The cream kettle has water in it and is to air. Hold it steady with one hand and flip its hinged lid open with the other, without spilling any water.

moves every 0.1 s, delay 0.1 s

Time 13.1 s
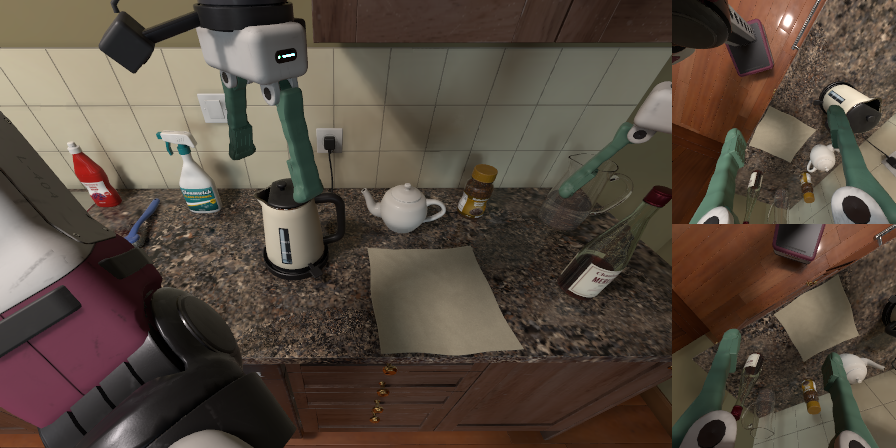C543 R583555311500600500430500572100e568519256 L483542313500600500430501572100e427502296

hold
R500500502501500500500 L499500501500498500500
R500500504503499501500e505505502 L499500503501496499496
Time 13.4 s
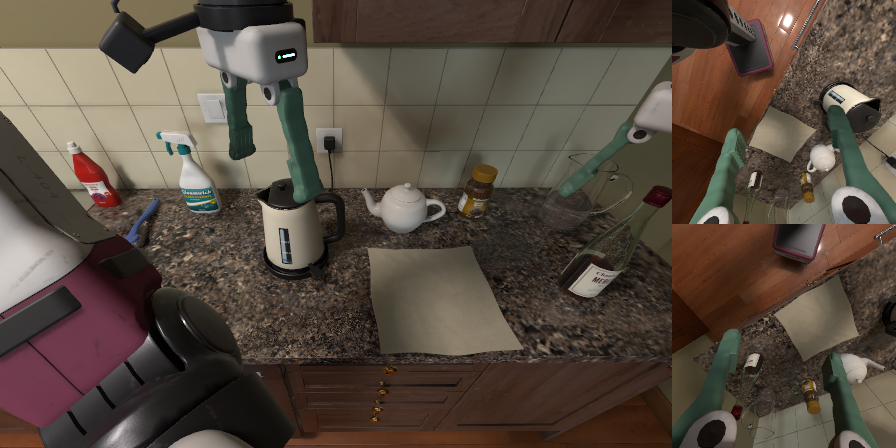C543 R583555311500600500430500572100e568519256 L483542313500600500430500571100e427502296

R501501508505498501500e508509502 L498501506501492497500
R501501513507498501496e507509501 L497502508501488496494
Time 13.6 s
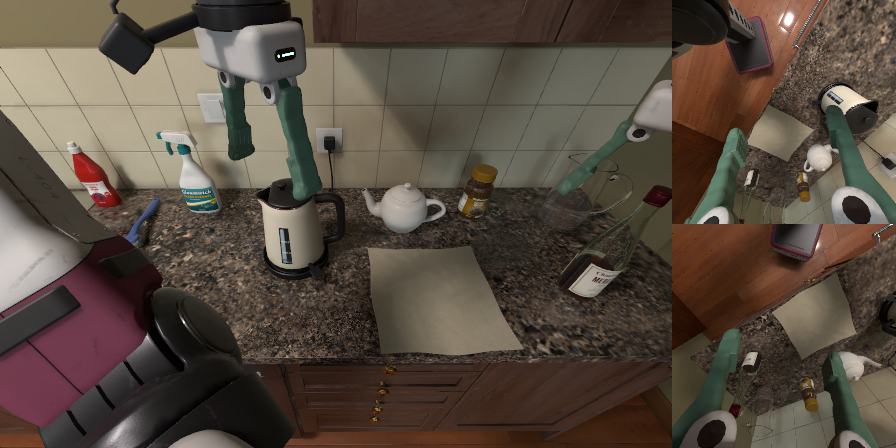C543 R583555313499600503429497571100e569520256 L482542314502600500427501568096e427503297

R501500518510497502500e506507501 L497503511502484496500
R501499523513496503496e505504499 L497504512503480495493
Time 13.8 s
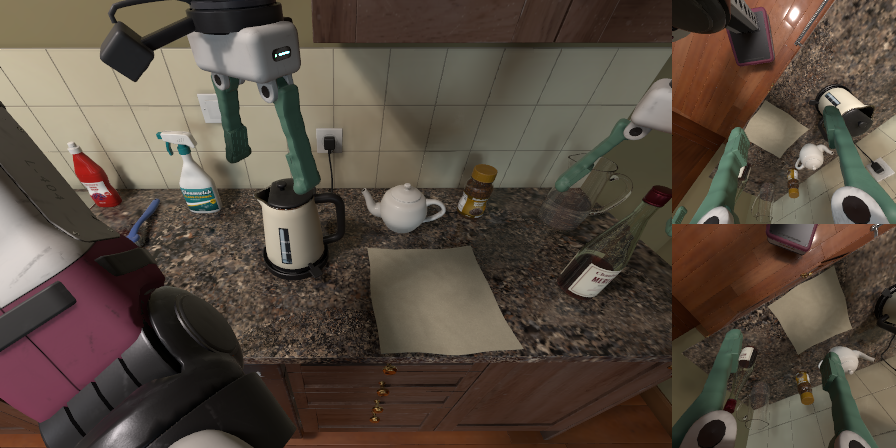C543 R583556316498600509428492569096e571523256 L482543316505600502420503560091e424506300

R502497527516497504500e505505498 L499506510503477494500
R502495529518497505496e507507499 L501507508504475494493
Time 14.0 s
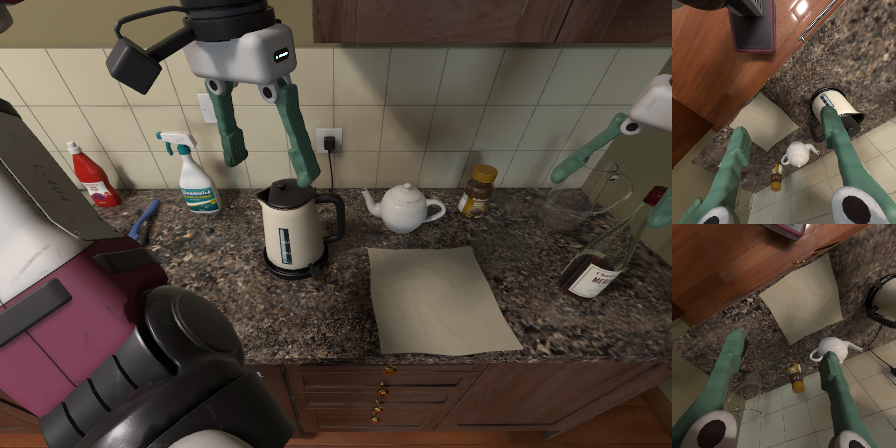C543 R583555321495598520426483566092e572523256 L481544319509599505411506546085e423510303

R502493529519498506500e509510499 L502508505504473495500
R502492527519500508495 L504510503504472495493
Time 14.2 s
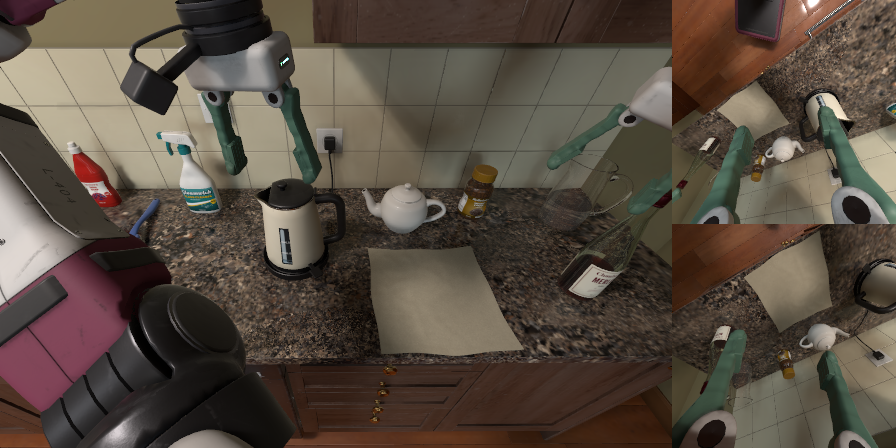C543 R584554327491594533426472561088e573525256 L482546321512599510404509528079e421514306

R502493521516502509500 L507512504504471494500
R501495514512504511495 L509514507504471493493
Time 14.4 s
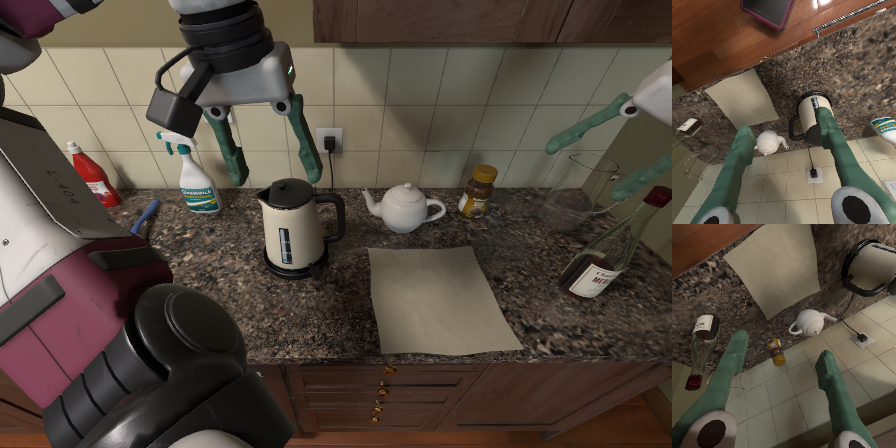C543 R584552333486588545428459557084e576527256 L483548321513598516401512506074e420516308

R500498507507506513500 L511517512502471492500
R499502500501507515495 L513520518500471490494
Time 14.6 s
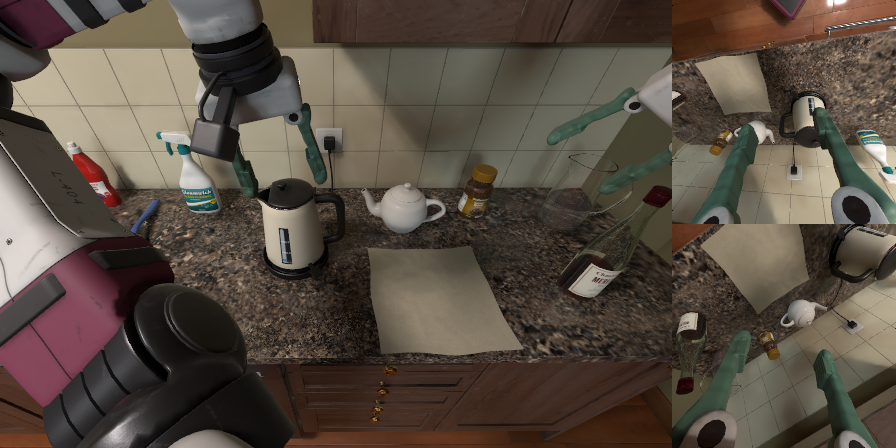C543 R584552336480583552435449556079e578531256 L485552324514597521403518484068e420517310

R498506494497508515500 L515524525499471488500
R497508489493509515495 L518527530498472486494
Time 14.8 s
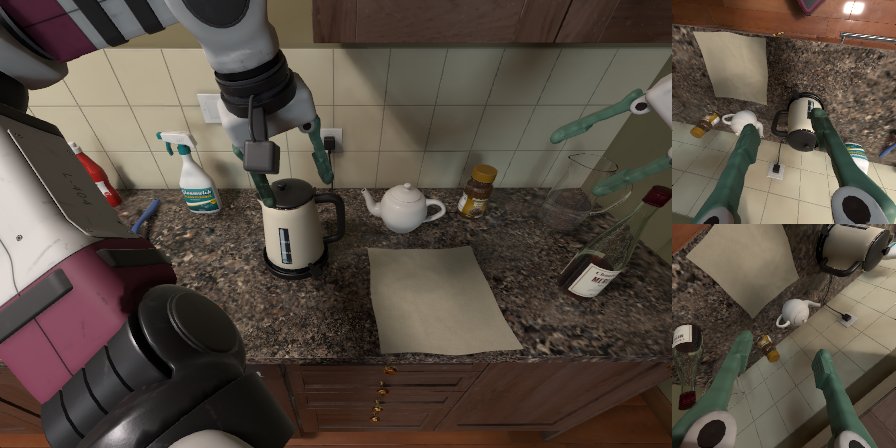C543 R584552335474580553444442560075e580533255 L488557328517595524411525463063e421519312

R496508485491509515500 L520531534496473484500
R497508482489509515495 L520535537495473483495
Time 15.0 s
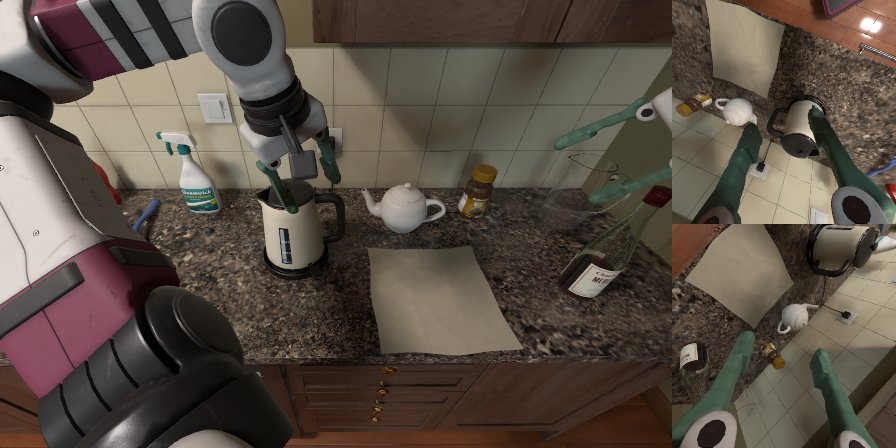C543 R583554332468580551456440567070e582537254 L492564335522594526424533444058e422522315

R497507481489509514500 L519539537495474482500
R497506480489509514493 L516543535496476481500e498530514
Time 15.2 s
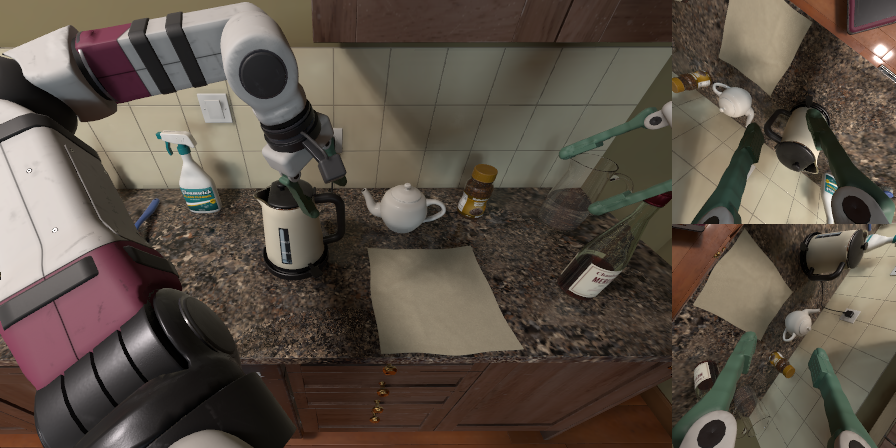C543 R582556328463580547468441574066e584540253 L497572343528592527442539428054e422527319

R499505480489509514500 L514545532496476481500e495536512
R500503481490510513492 L511545528496477481500
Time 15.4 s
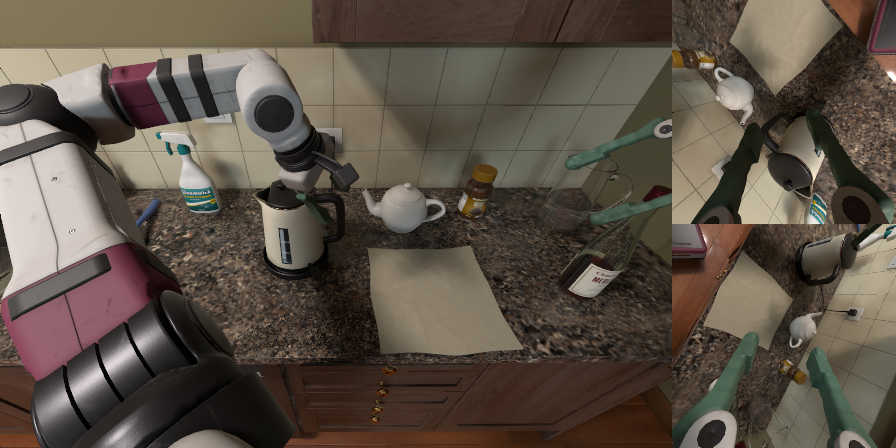C543 R582557324457579544480445581059e586544253 L500582351536589529462543418054e422533322

R501502484493510513500 L510543522497477481500
R502501488495510514497 L509540515497477483500
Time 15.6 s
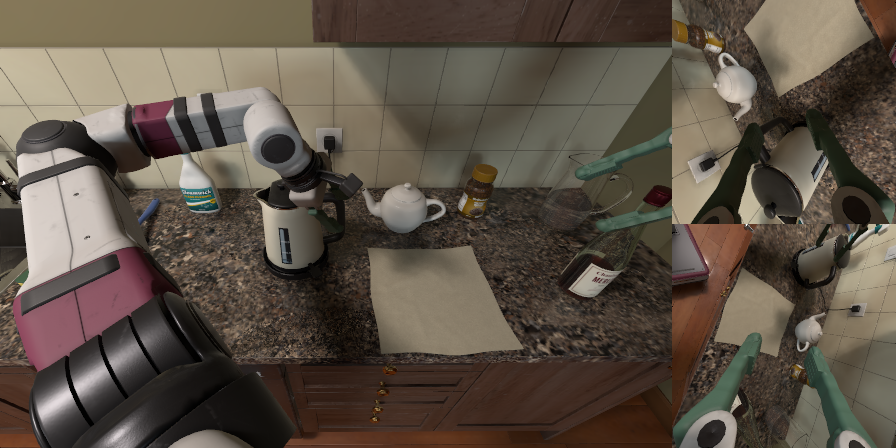C543 R582557320453578542492449585053e589547251 L502592357543584533484543411054e421544325

R505501491496510514500 L509534510497477484500
R506502494497510514500 L507527508497477485500
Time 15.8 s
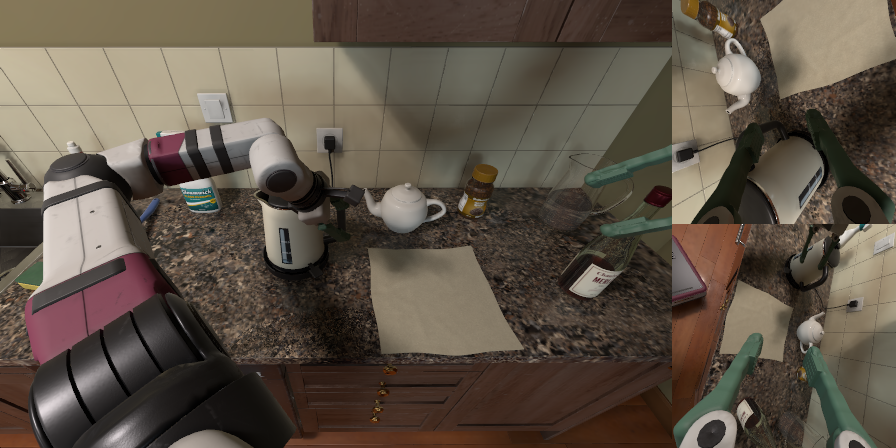C543 R583557318449574544505451587052e591550249 L505601359547579539505541409054e421554326

R506504496496509514500 L504521508497475487500
R505505497494509514500 L502515509497473488500
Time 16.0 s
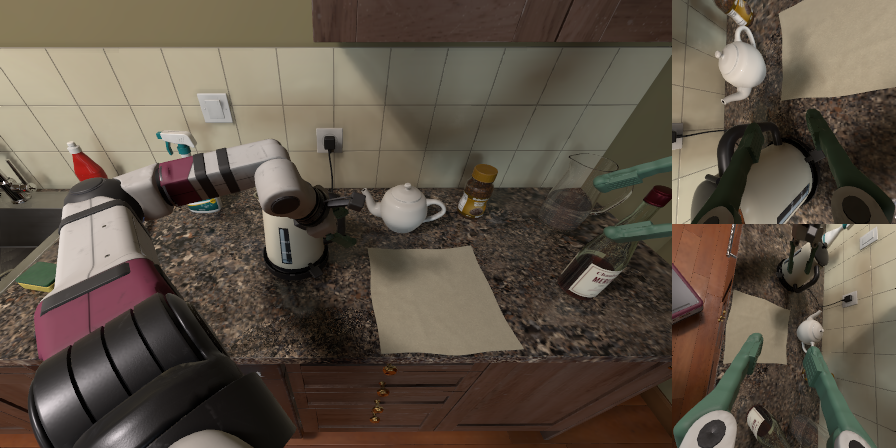C543 R584558317444569547517454587052e592553248 L506606361548575545526537411054e421563326

R504506499493509514500 L500509512498471488500
R503506500492509514500 L497505515499470488500
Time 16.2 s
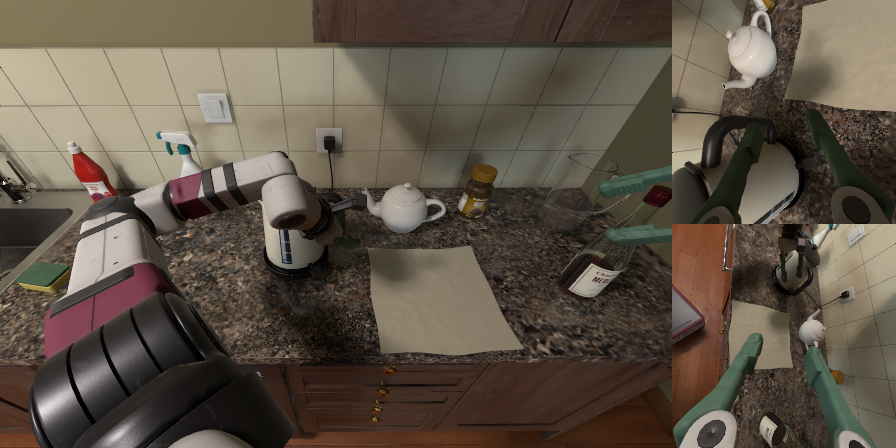C543 R585559316440565547528461588052e593555247 L506609364544572554548532418054e422571326

R503503500491509515500 L495501515499470488500
R502501500491509515500 L493499514500470487500
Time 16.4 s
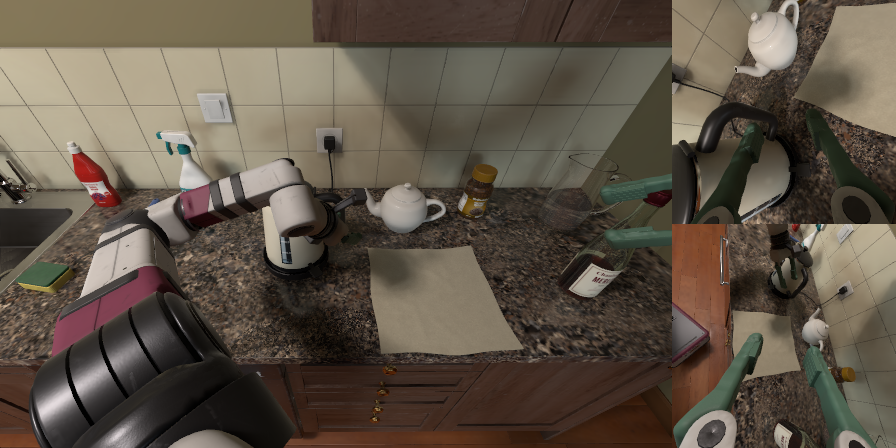C543 R586560316436561548538471588052e594557246 L506610367537569562568525431054e425577326

R501499501491508513500 L492497512501471487500
R500497501492507512500 L493495510501474487500
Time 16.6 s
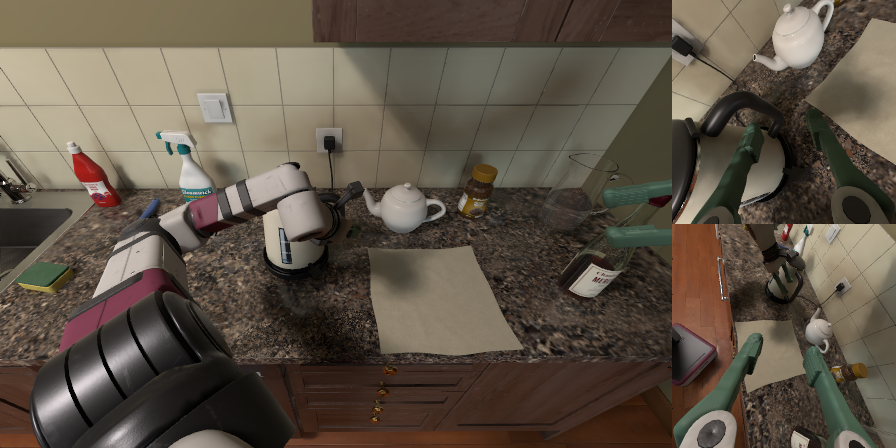C543 R586561316433557548546482587052e594557246 L504610370529565570584518449054e428582326

R499496502494506510500 L493495508501478489500
R500496502496505508500 L494496506502482491500
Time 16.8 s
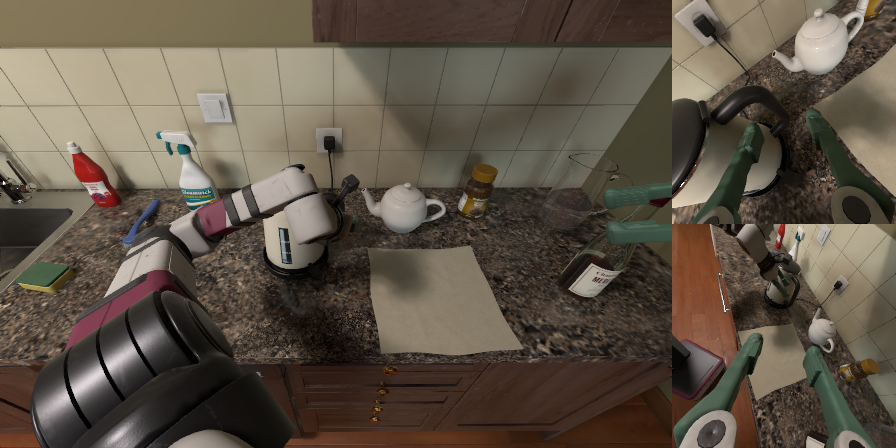C543 R586560317430553548552491585052e594556246 L503609373522563575593509466054e431585327

R500496501497504506500 L496497504502487493500
R500498500498503504500 L497498502501492495500
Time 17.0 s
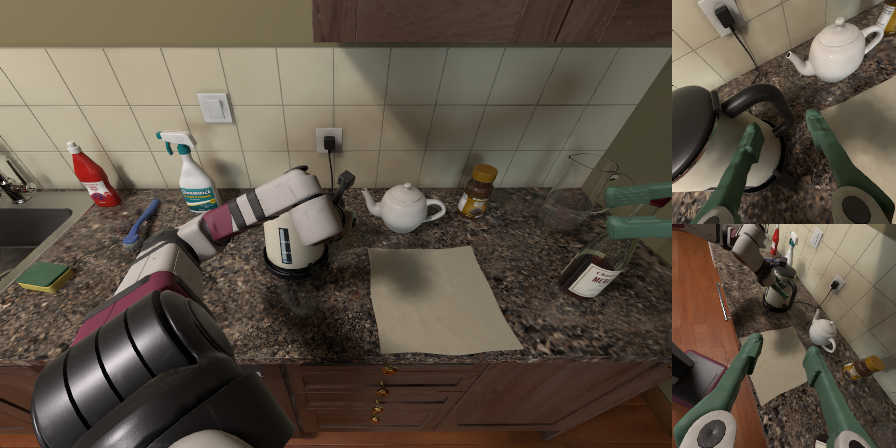C543 R586559317429551549556497583052e594556246 L502608374516561578597503478054e434588327

R500499500499501503500 L498499500500496498500
hold
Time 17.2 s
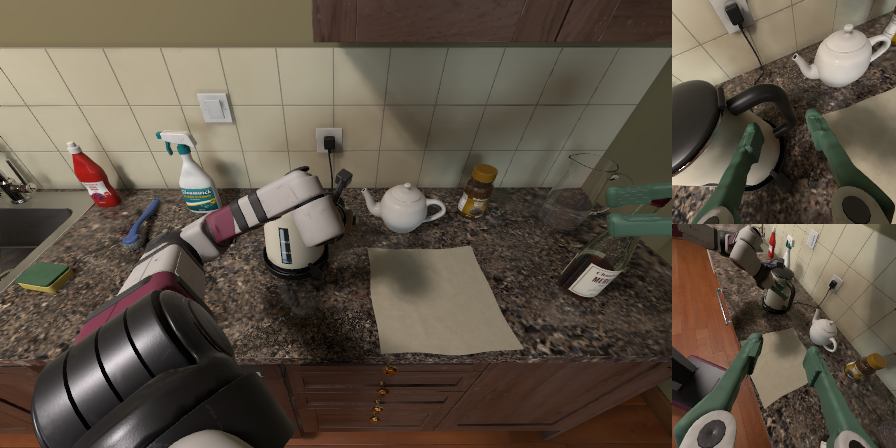C543 R586559317429549550557499582052e594556246 L501608374514560579598500483054e435589327

hold
L500500501
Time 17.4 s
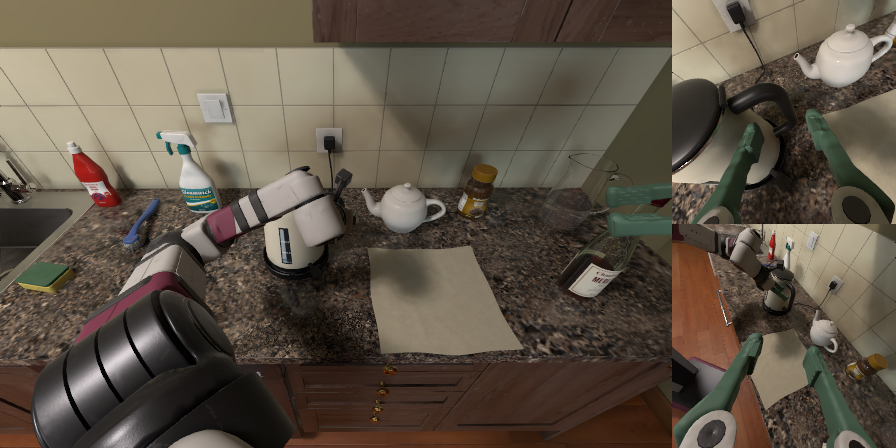C543 R586559317428549550557500582052e594556246 L501608374513560579599500483054e435589327

L501501504
L502503507
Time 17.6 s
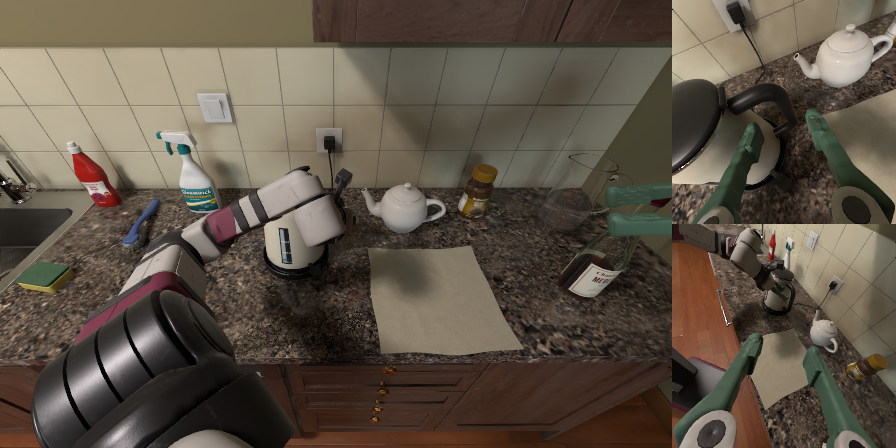C543 R586559317428549550557500582052e594556246 L501608375513560579599500483054e435589327

L503506512500499500500
L503507516
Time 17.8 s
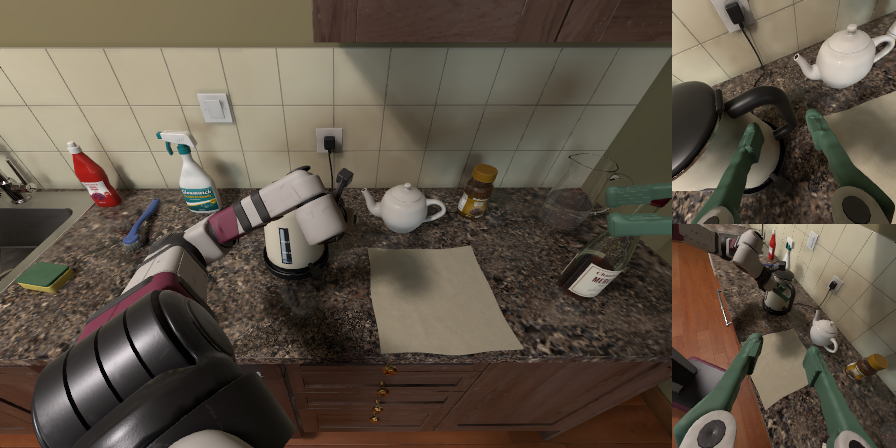C543 R586559317428549550557500582052e594556246 L501609377513560579599500483054e436590327

L503508518
L503508518
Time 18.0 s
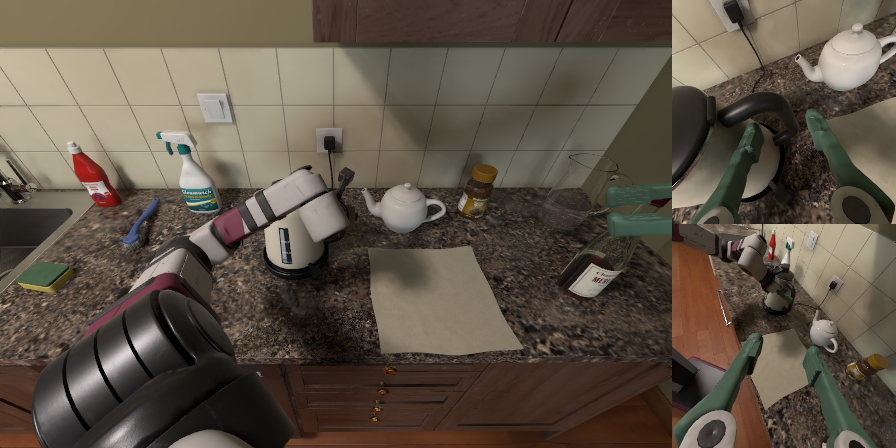C543 R586559317428549550557500582052e594556246 L502610380513560579599500484054e437591327

L503507515
L502506513
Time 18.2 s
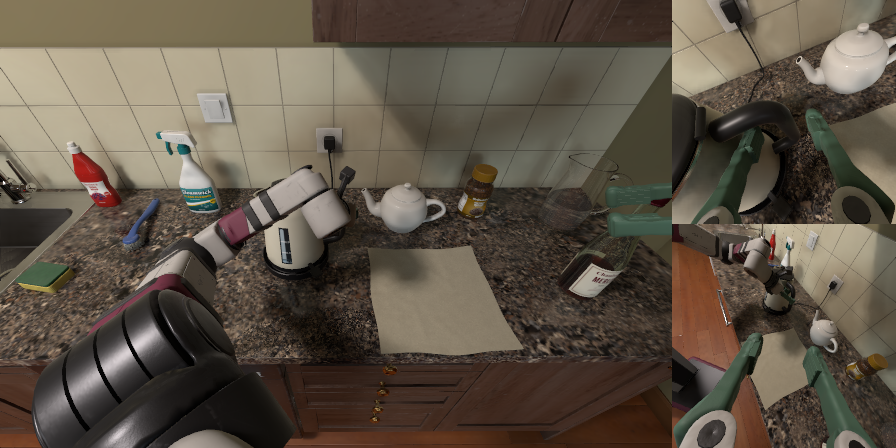C543 R586559317428549550557500582052e594556246 L503612384513560579599500484054e439593326

L501504510
L501502506
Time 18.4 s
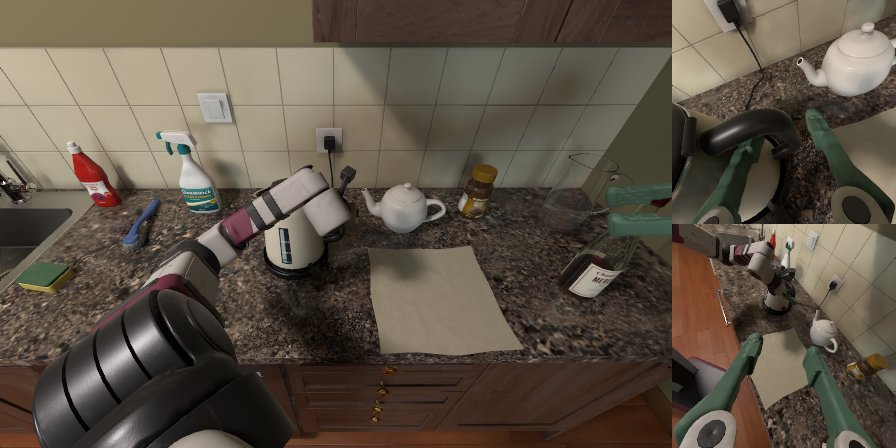C543 R586559317428549550557500582052e594556246 L503614387513560579599500484054e440593326

hold
L500500500
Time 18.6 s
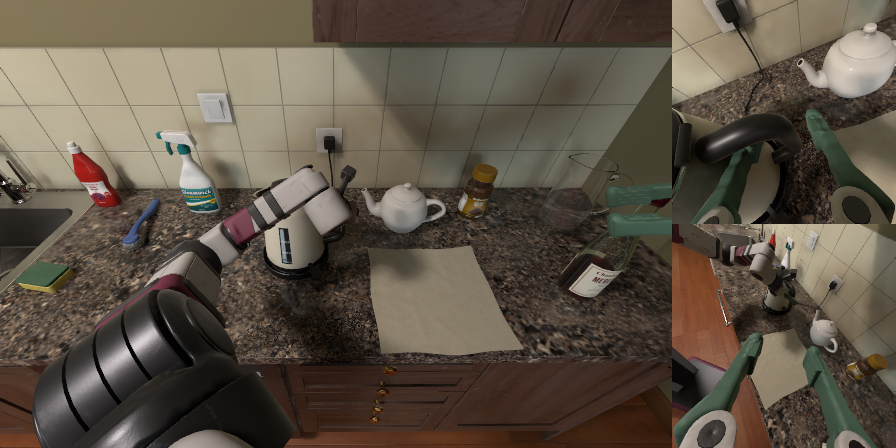C543 R586559317428549550557500582052e594556246 L504614388513560579599500484054e441594326

L500500500501500500460
L499500500501500500460
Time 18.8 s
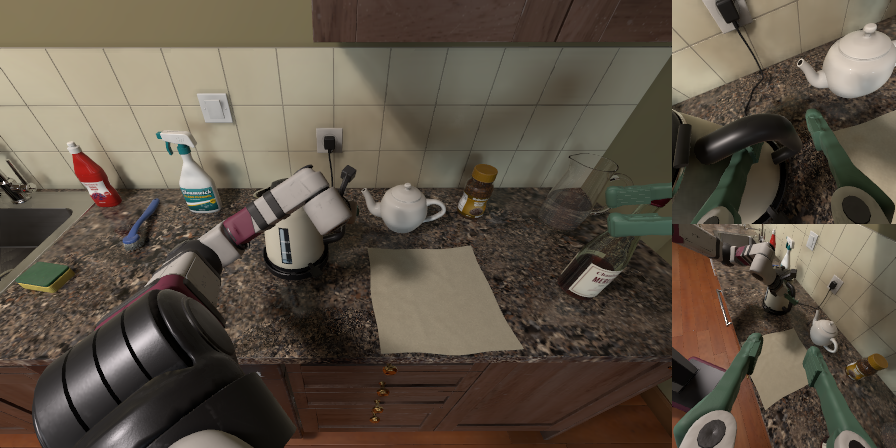C543 R586559317428549550557500582052e594556246 L504614388513560579599500484054e441594326

L500500499500500500460
hold
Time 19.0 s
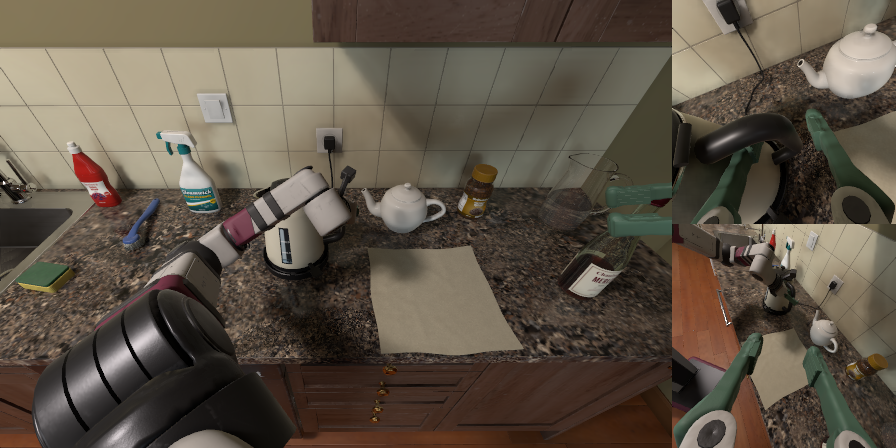C543 R586559317428549550557500582052e594556246 L504614388513559579599500484054e440594326

hold
L500499500500500500460
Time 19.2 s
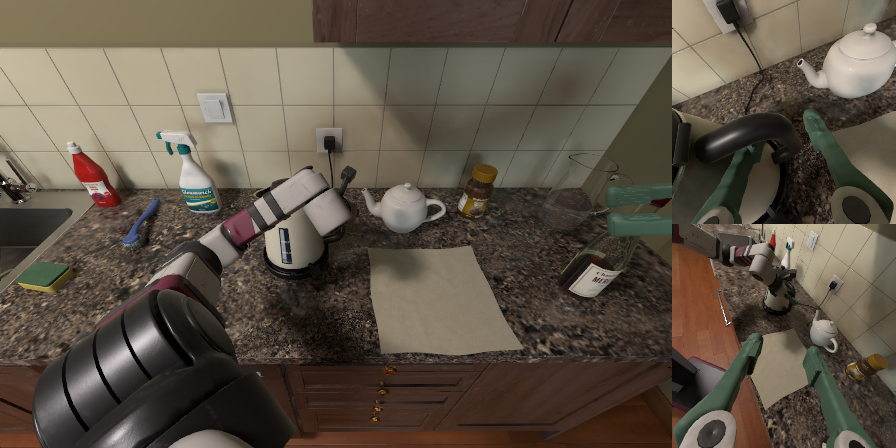C543 R586559317428549550557500582052e594556246 L504614388513560579599500484045e441594326

L500499500500500500460
L499500500
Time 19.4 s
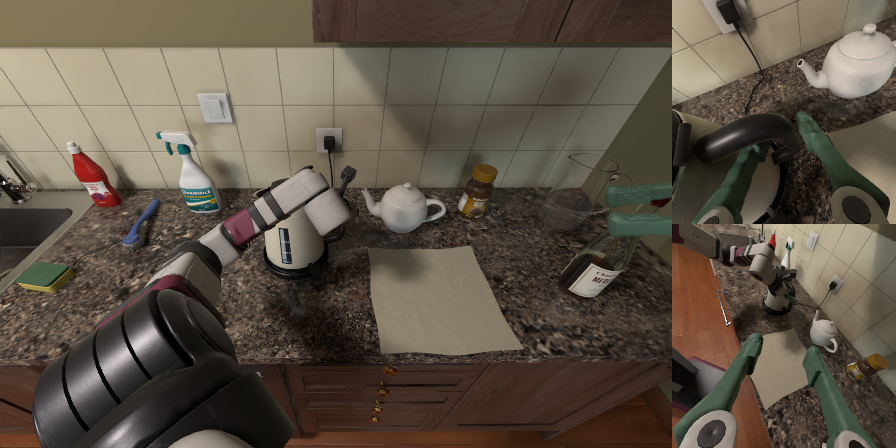C543 R586559317428549550557500582052e594556246 L504614388513560579599500484027e441594326

hold
hold
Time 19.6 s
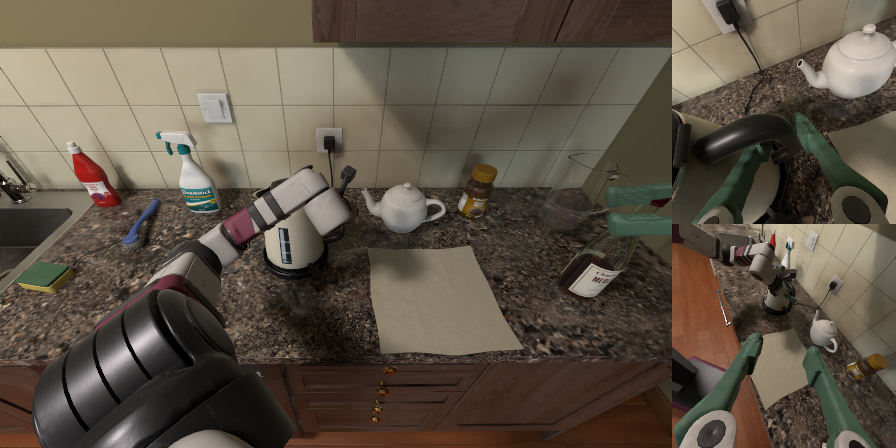C543 R586559317428549550557500582052e594556246 L504614388513560579599500484023e440594326

hold
hold
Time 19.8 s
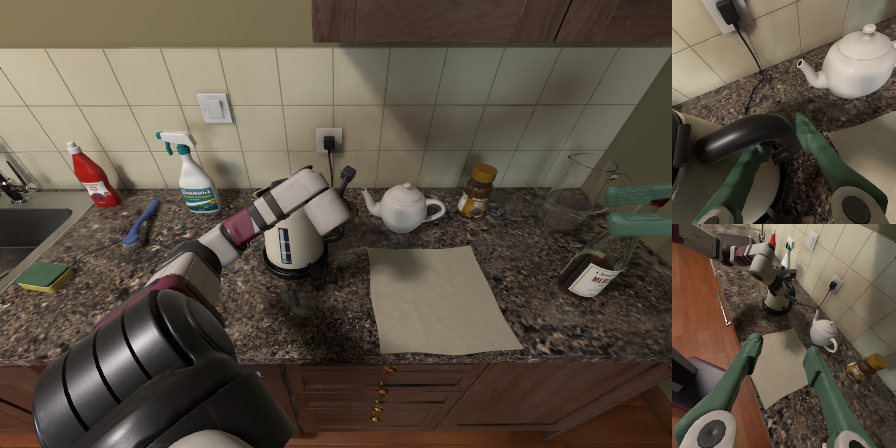C543 R586559317428549550557500582052e594556246 L504614388513560579599500484022e440594326

L499500500
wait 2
L499499500500500501500
L499497500500500502500
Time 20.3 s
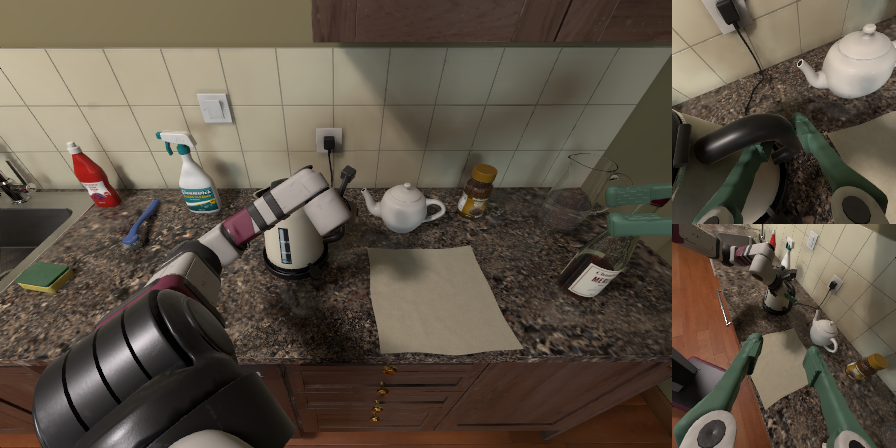C543 R586559317428549550557500582052e594556246 L504614388513560579599500484022e440594326

L499494500500500503500
L499490499500500504500
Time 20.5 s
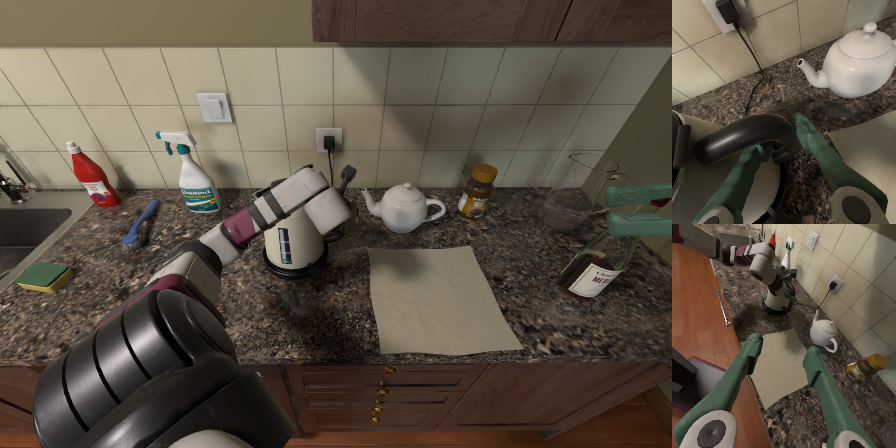C543 R586559317428549550557500582052e594556246 L504614388512560579599501484022e441594326

L501484497500501505500
L503480494501502506500
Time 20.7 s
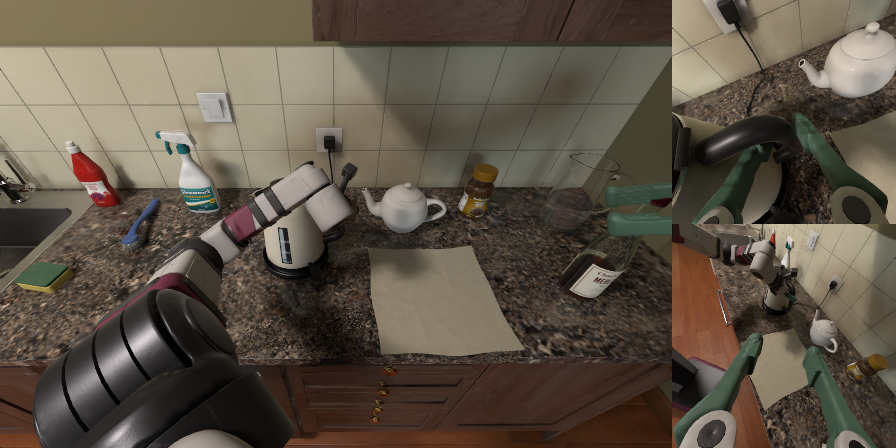C543 R586559317428549550557500582052e594556245 L504612388511561578599502484022e441593326

L506479489501503508500
L510476483501505509500
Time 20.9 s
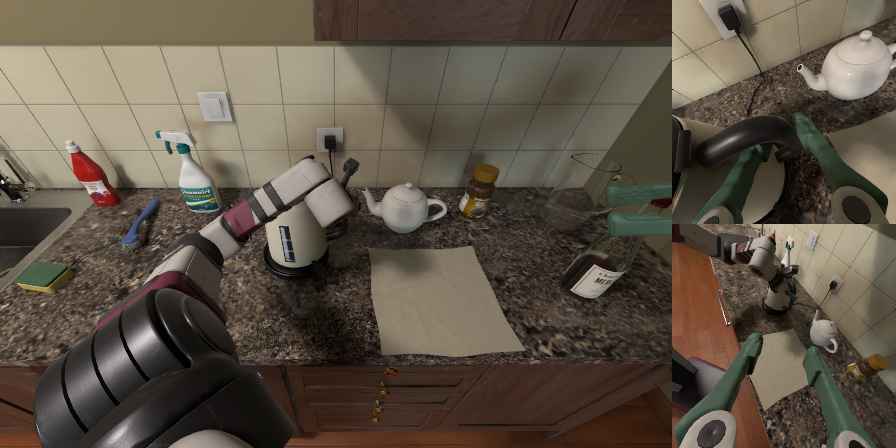C543 R586559317428549550557500582052e594556244 L505609387513561578598502482024e442591327

L515478478501507507500
L519483475501509506500
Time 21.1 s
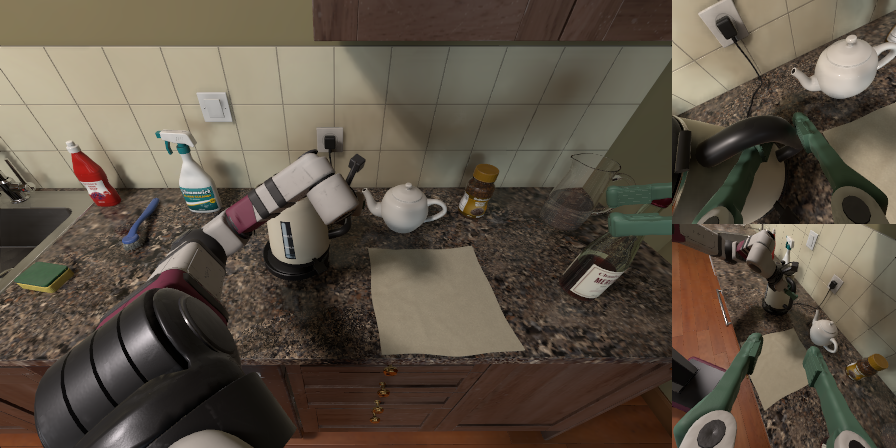C543 R586559317428549550557500582052e594556245 L507605384515561578597505478024e443590328

L523489471501511505500
L525493468501513505500
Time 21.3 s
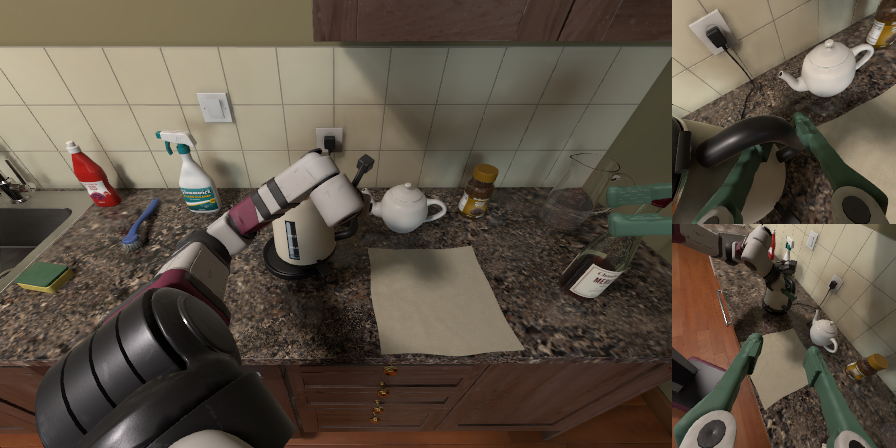C543 R586559317428549550557500582052e594556245 L512603378520561577595505471024e445591329

L527495465501514505500
L528495464501515505500
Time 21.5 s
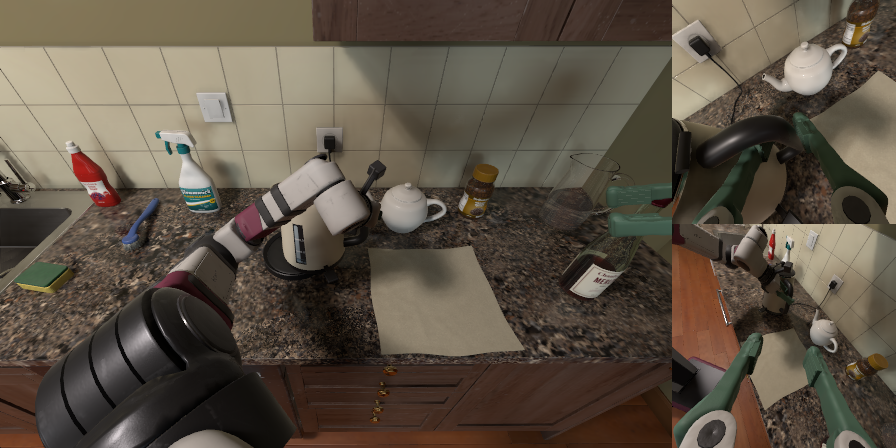C543 R586559317428549550557500582052e594556245 L518603371528561575592505461024e447593328

L527495464501515505500
L526495464502514505500
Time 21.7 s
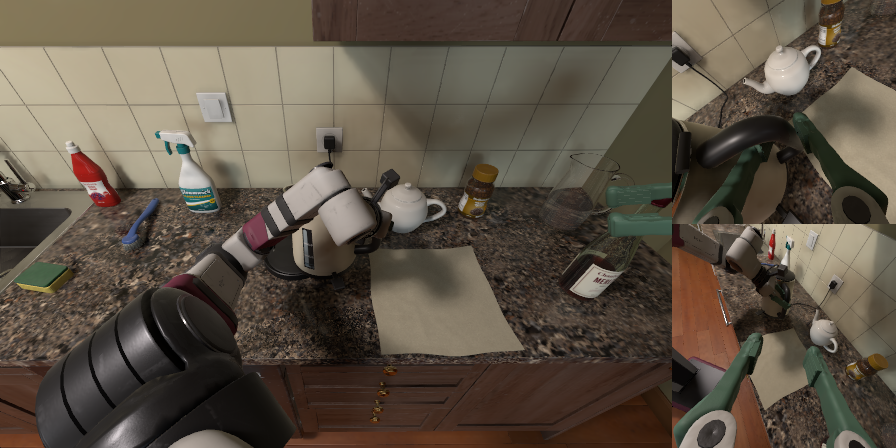C543 R586559317428549550557500582052e594556245 L524603364536561571587505451024e451597327

L526495464502514504500
L525495465502515504500
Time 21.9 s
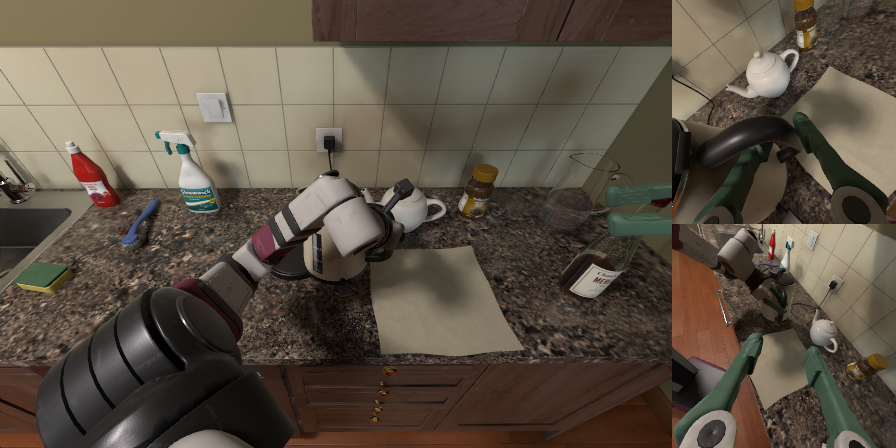C543 R586559317428549550557500582052e594556245 L530603356543560567581506442024e455601325

L524495465502515505500
L523496465503515505500
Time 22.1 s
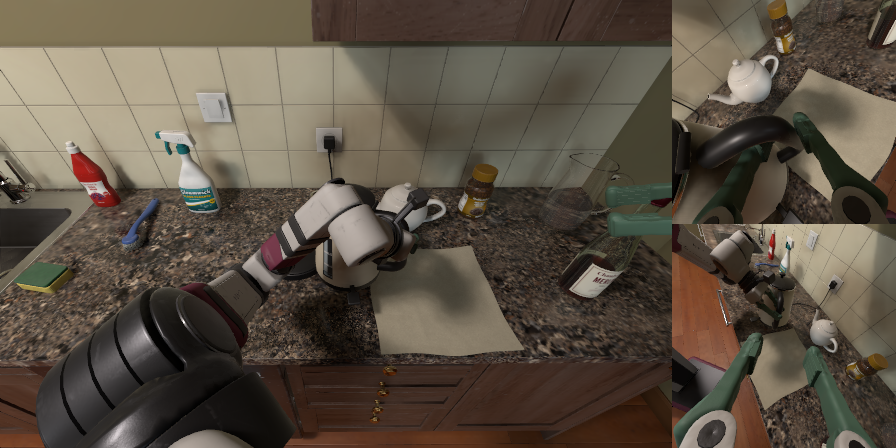C543 R586559317428549550557500582052e594556245 L536603349551560561574505433024e459605322

L522496465503516504500
L521495466503516504500
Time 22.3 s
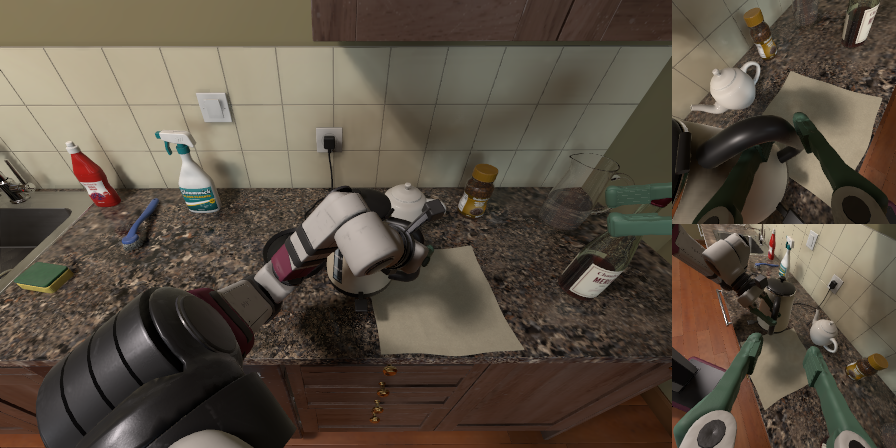C543 R586559317428549550557500582052e594556245 L542603342557561555566505425024e465609319

L520495466504515504500
L520495467504515503500
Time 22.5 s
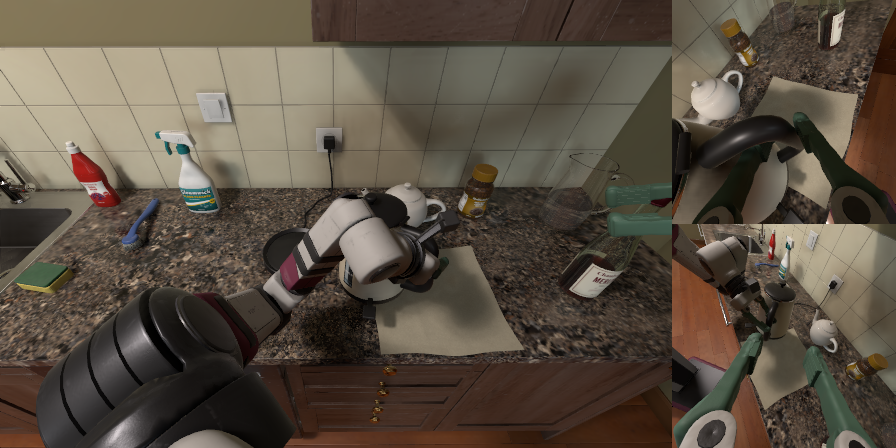C543 R586559317428549550557500582052e594556245 L547603335564561548557505418025e469612316

L519495468504515503500
L519495469504515503500
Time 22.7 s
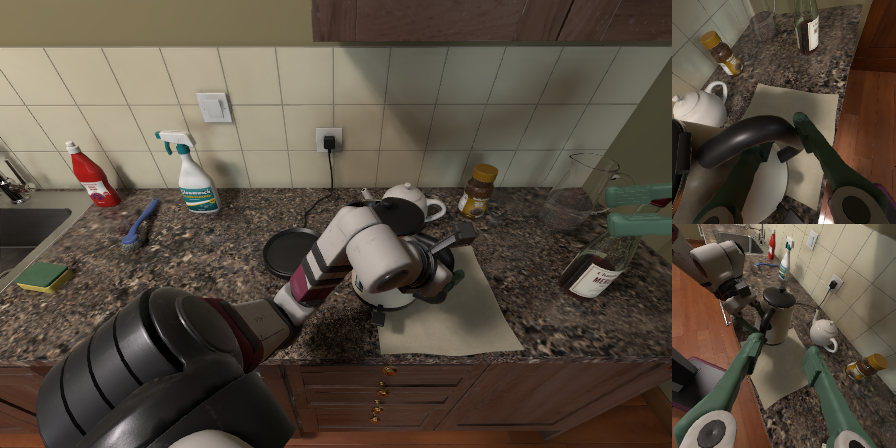C543 R586559317428549550557500582052e594556245 L551603328569560540547505412025e474615311

L518495469505515503500
L517495470505515503500
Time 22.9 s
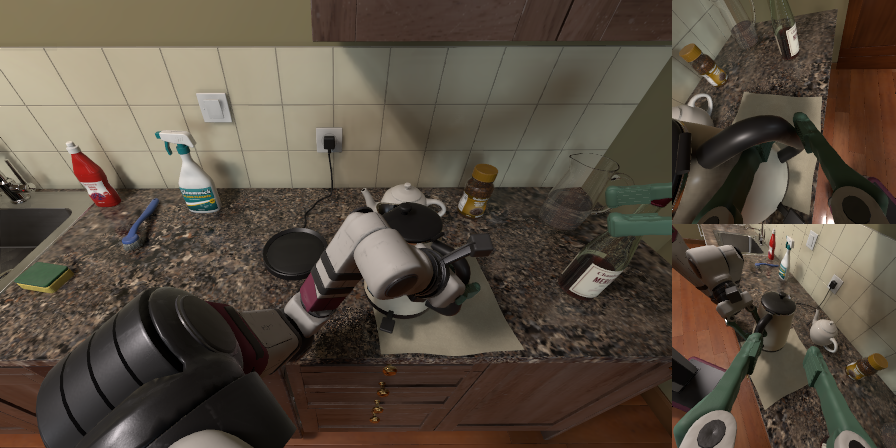C543 R586559317428549550557500582052e594556245 L556602321573560532537505407025e479617307

L516495471505515503500
L515495472505515502500
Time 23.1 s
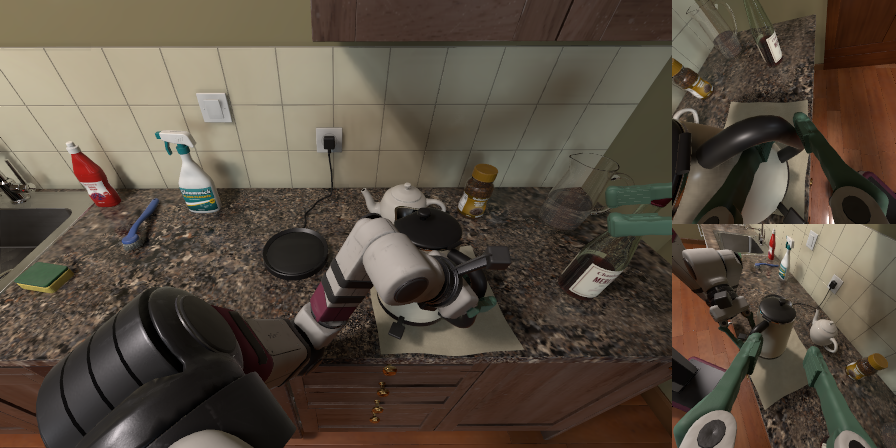C543 R586559317428549550557500582052e594556245 L560602315576561524526505404025e483618302

L515495473505515502500
L515495474505515501500
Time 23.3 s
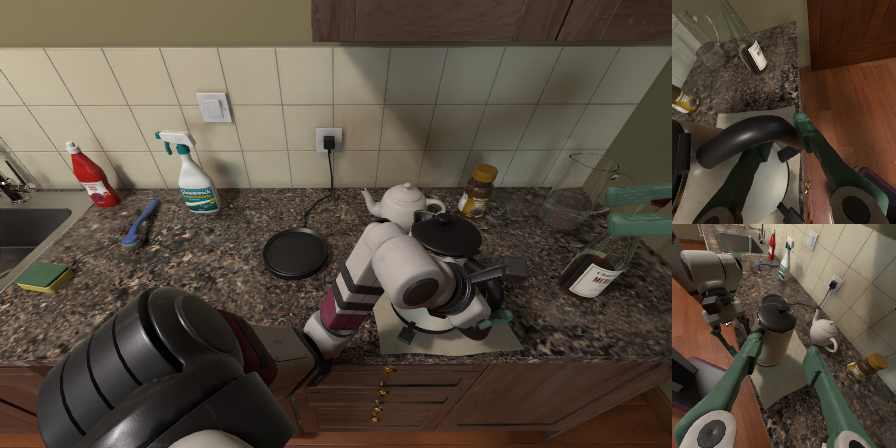C543 R586559317428549550557500582052e594556245 L564602309578561515515505401025e487619299

R496501500 L513495476505514501500
R492503502 L511495479505512501500
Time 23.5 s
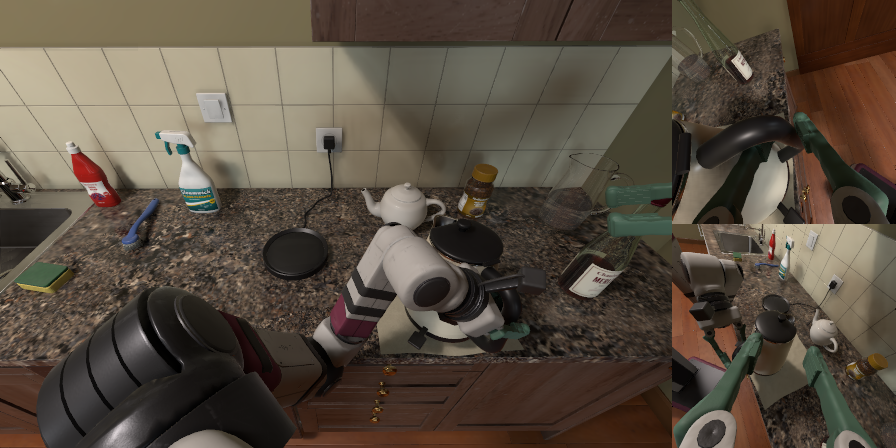C543 R586559317428549550557500582052e594556245 L568602303579561506504505400025e491619295

R487506505 L508495483506510501500
R483508508 L505495487506508500500
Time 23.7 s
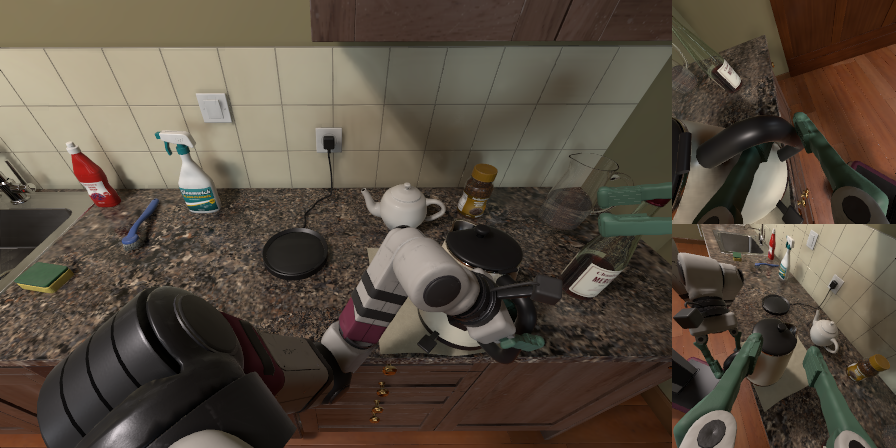C543 R584560319428549550557500582052e593557246 L571602299579561498495504400025e494619293

R481510509 L502494491506506500500
R482509509 L500494494506504500500
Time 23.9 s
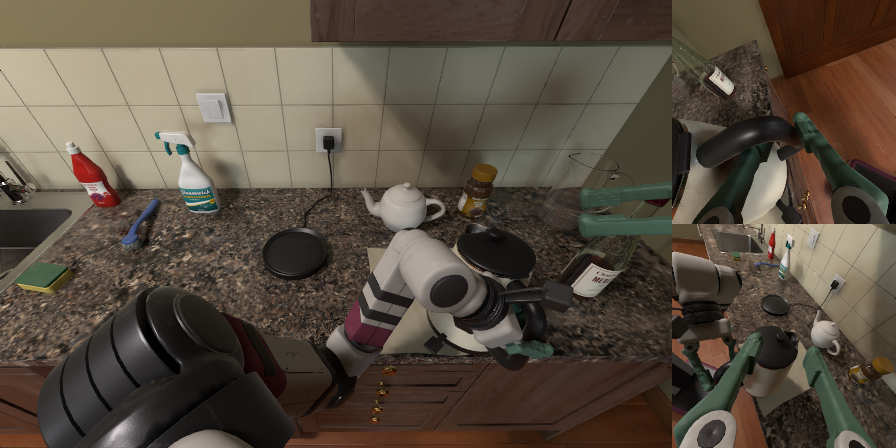C543 R581563321428549550557500582052e591559247 L572602297579561494489504401025e495619291

R485507506 L499495497
R489504503
